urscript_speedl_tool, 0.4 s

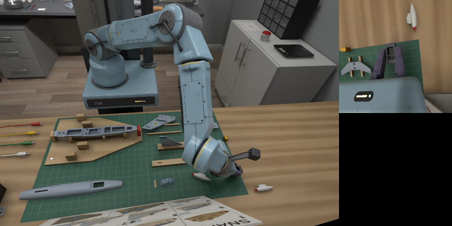R 238 539 306, 71 69 13, 18 0 -98, 20. Base. Camera 583, 4 70 72, 100 -6 0

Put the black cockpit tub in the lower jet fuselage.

speedl(in_tool([0.013, -0.066, -0.138, 0.67, 0.01, -0.65]), a=5)
rq_move(255)
set_base([0.000, 0.000, 0.000])
